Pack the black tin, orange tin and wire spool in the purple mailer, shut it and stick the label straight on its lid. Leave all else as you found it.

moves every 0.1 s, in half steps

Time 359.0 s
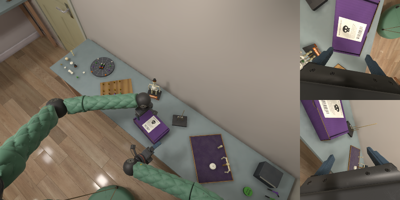C564 R508775303565550557538413533101e572695219 L488775359500600500425500434099e362725347

done
